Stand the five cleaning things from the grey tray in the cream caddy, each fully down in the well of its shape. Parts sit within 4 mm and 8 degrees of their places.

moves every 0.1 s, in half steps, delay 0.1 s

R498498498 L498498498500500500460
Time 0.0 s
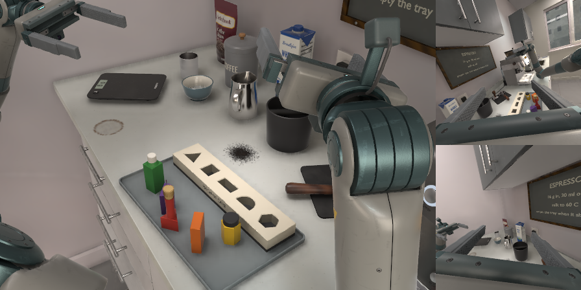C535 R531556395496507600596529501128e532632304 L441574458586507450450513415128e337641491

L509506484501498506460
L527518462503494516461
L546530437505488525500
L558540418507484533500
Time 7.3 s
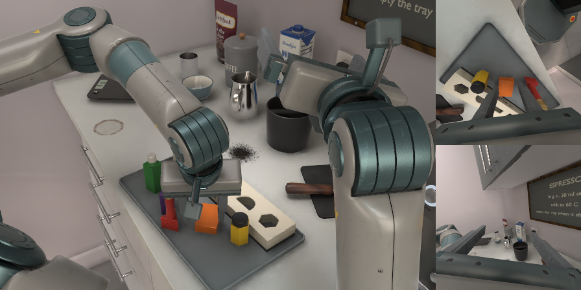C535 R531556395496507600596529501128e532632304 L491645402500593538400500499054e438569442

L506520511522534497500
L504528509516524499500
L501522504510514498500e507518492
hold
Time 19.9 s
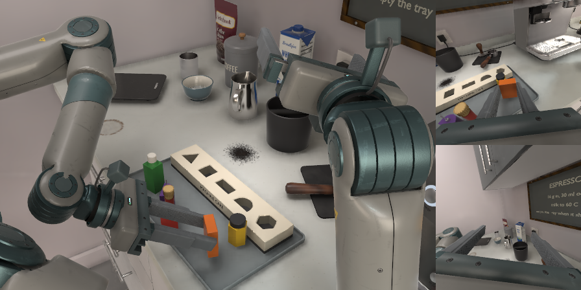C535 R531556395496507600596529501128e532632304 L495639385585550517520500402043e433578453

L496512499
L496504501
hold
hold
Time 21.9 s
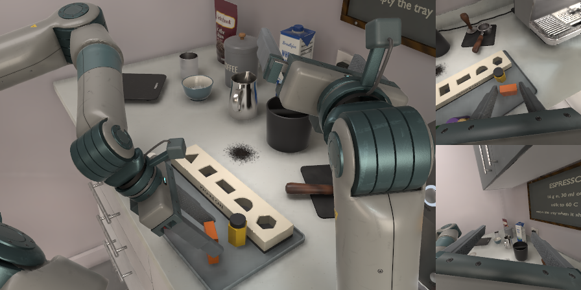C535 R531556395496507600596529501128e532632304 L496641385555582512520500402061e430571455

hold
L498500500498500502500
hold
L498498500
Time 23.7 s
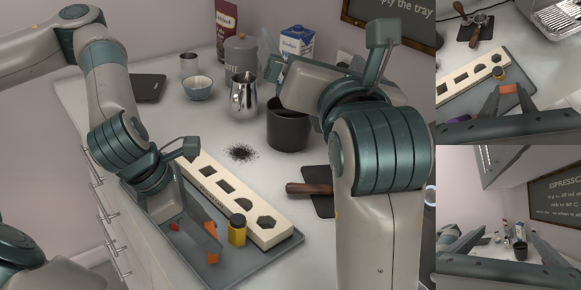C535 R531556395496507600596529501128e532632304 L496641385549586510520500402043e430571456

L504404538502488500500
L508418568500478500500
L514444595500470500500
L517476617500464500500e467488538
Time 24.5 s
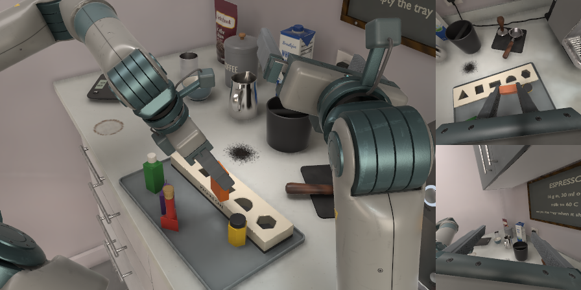C535 R531556395496507600596529501128e532632304 L501625410545587523546500411043e421562464

L509532572500478500500
L504524540500486500500
L500512518
hold
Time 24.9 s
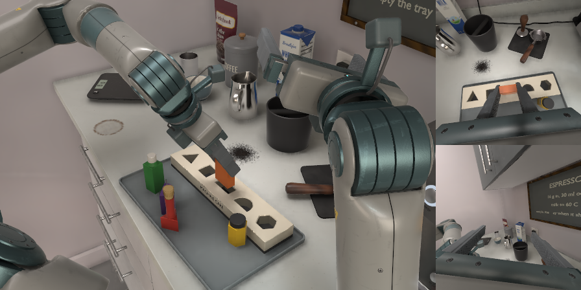C535 R531556395496507600596529501128e532632304 L503630424541587529558500419043e419565468

hold
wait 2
L498506500
L498514498
L498522498
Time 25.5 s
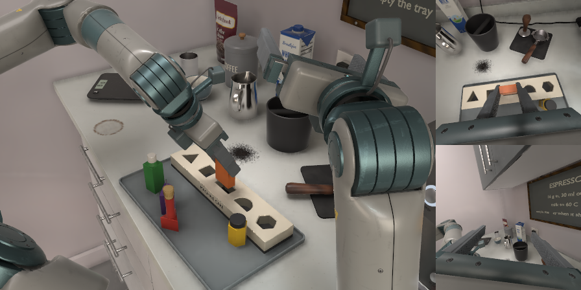C535 R531556395496507600596529501128e532632304 L503631425541586530559500419043e419566468

L496524499
L496524499
L496526499
L498524498
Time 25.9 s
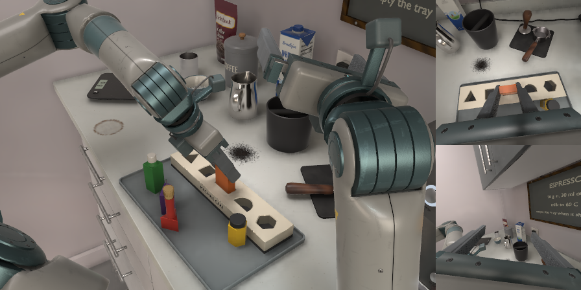C535 R531556395496507600596529501128e532632304 L503635425541586530559500419043e420568468

L498522498
L498514500
hold
hold
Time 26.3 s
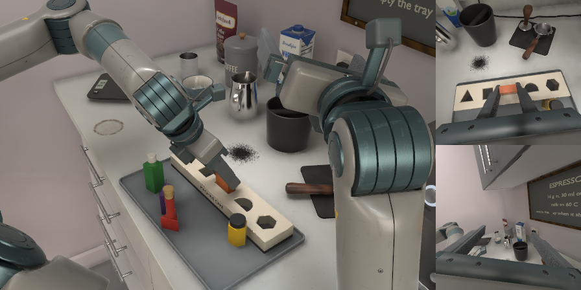C535 R531556395496507600596529501128e532632304 L503639424541586530559500419043e420571468

hold
L496500499500500498517
hold
hold
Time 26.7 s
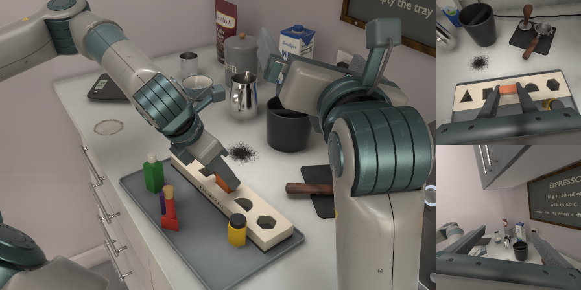C535 R531556395496507600596529501128e532632304 L503640425541586530559500419057e420571468

L498496500
hold
hold
hold
hold
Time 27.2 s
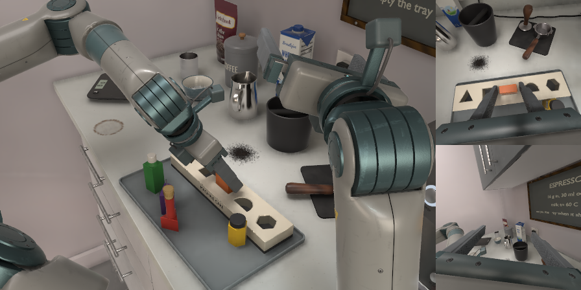C535 R531556395496507600596529501128e532632304 L503640425541586530559499419060e420571469

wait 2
L496466499
L492432500
L470400504500496500500
L441394511500490502500e466428511
L406414518500484502500e452434525
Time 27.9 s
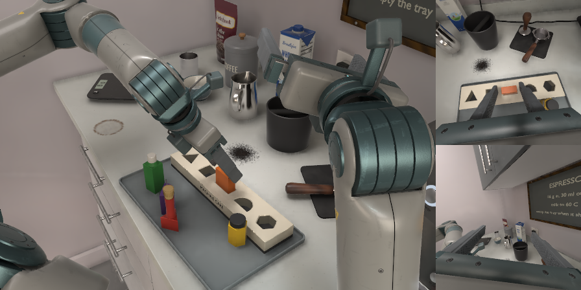C535 R532556395496507600596529501128e532632304 L502631425541586530559499420060e419566469

L378442524498480502500e442448535
L361474530498478502500
L357496530498476502500
L369516528498478502500
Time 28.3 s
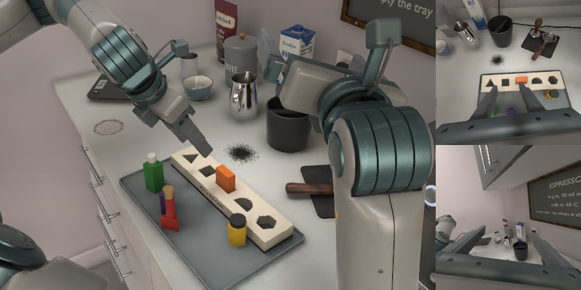C535 R531556395496507600596529502128e532632304 L485619428538586533567499426060e409556474

L390528521499480504500
L427526513
hold
hold
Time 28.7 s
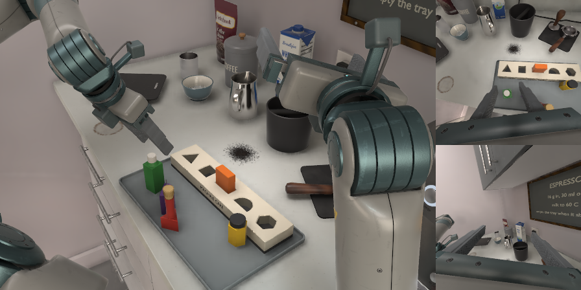C535 R531556395496507600596529501128e532632304 L466623433533587537575499434060e401557481

hold
L496500499500500500500
hold
hold
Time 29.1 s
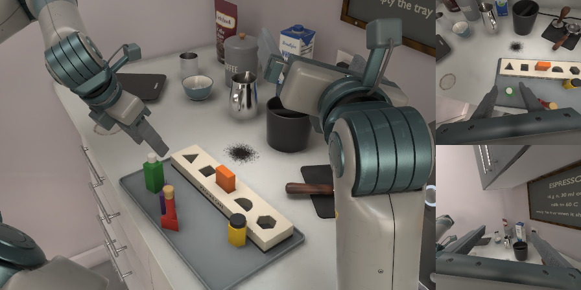C535 R532556395496507600596529501128e532632304 L464624433532587537576500435060e401557481

L496522501500498500494
L498548500
L498570500
L498572500e515546503
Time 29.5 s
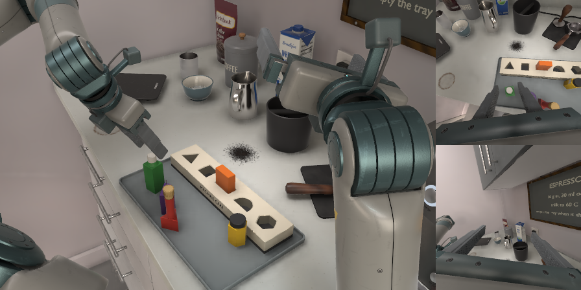C535 R531556395496507600596529501128e532632304 L464627433531587537576500435054e402559481

L496564499
L496552499
L496532499
hold
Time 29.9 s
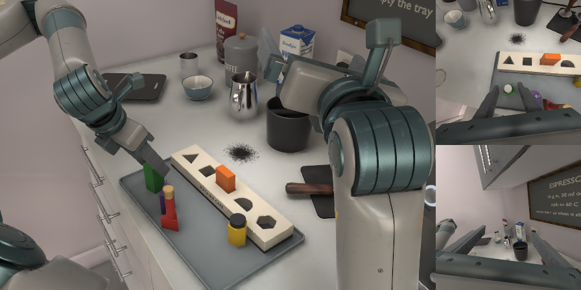C535 R531556395496507600596529501128e532632304 L464638433531587537576500435054e404566482

hold
hold
L498498498500500498460
L498498498500500498460
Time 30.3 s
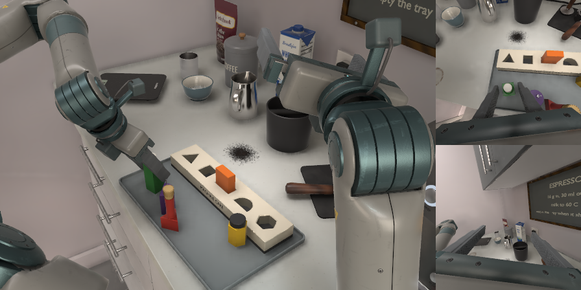C535 R531556395496507600596529501128e532632304 L464640433532587537576500435054e404568482

L498498500500500500460
L498498500500500500490
L498498500500500500490
L498498498500500500490
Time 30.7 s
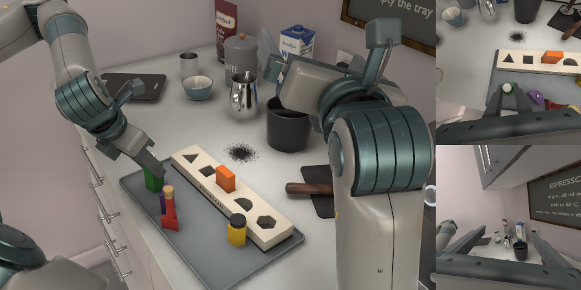C535 R531556395496507600596529501128e532632304 L464640433532587537576500435029e404568482

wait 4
L500478502
L509456502500502500500
L534438507500508498500
L559436510500514500500
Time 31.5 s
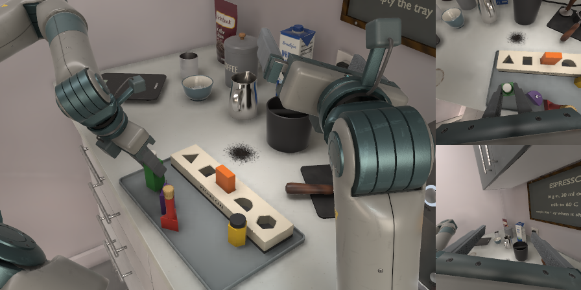C535 R531556395496507600596529501128e532632304 L465638433532587537576500435029e404566482

L585442515500520498500
L600452518502524498500
L604464519502526498500e514494489
L600478518502524498500
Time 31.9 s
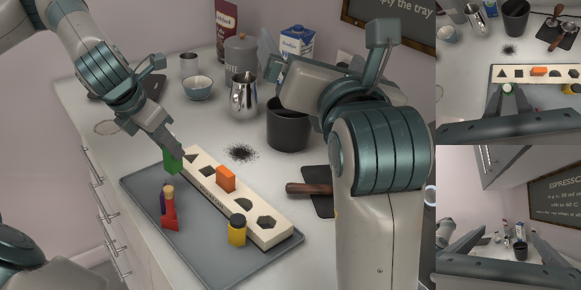C535 R531556395496507600596529501128e532632304 L477628435535588534569500428029e404562481

L576502512500520498500
L551522508500514498500
L523526503
L509514502
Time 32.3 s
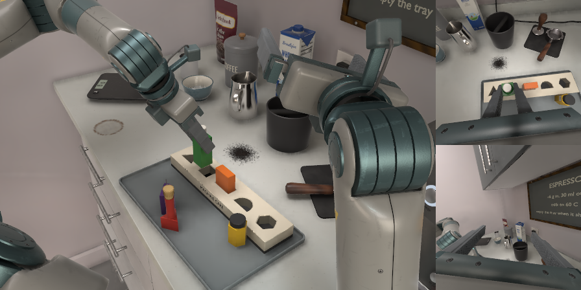C535 R532556395496507600596529501128e532632304 L492627437539587529560500420029e407564479

hold
hold
hold
hold
L498506498
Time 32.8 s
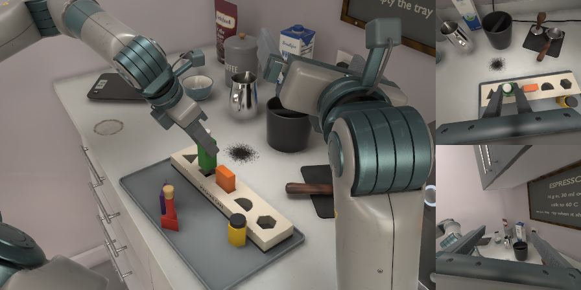C535 R531556395496507600596529501128e532632304 L494629438540587529559500419029e407565479

L498514498
L498522498
L496524499
L496526499
